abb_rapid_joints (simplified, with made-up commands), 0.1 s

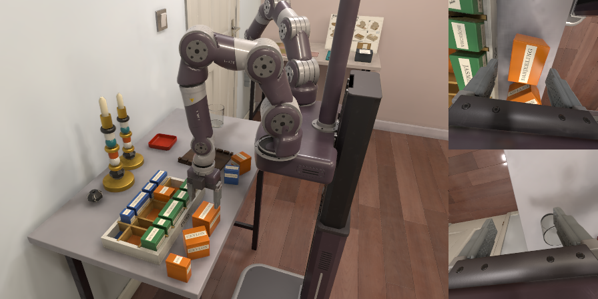R joints 51 33 23 76 0 48 -51, 353 -545 239, 0 0 -100, 0 100 0, 94. L joints 17 21 45 121 -3 -8 73, 268 251 112, 1 -1 -100, -100 5 -1, 80. Torso joints 913. Base. Camera -69 995 813, 29 -80 -53, -94 -35 1
T_ROB_R: MoveAbsJ [50.7,33.2,23.3,76.1,0.0,47.6,-50.7], v10, fine, tool0;
T_ROB_R: g_MoveTo 94.0;
T_ROB_L: MoveAbsJ [17.3,21.4,45.1,121.2,-3.1,-8.0,73.0], v10, fine, tool0;
T_ROB_L: g_MoveTo 79.8;
Set_torso [912.6];
Set_base [0.0,0.0,0.0];

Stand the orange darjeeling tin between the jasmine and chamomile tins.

T_ROB_R: MoveAbsJ [50.7,33.3,23.2,76.0,0.0,47.6,-50.7], v10, fine, tool0;
T_ROB_L: MoveAbsJ [19.0,23.0,46.8,120.2,-0.3,-10.3,67.6], v150, fine, tool0;
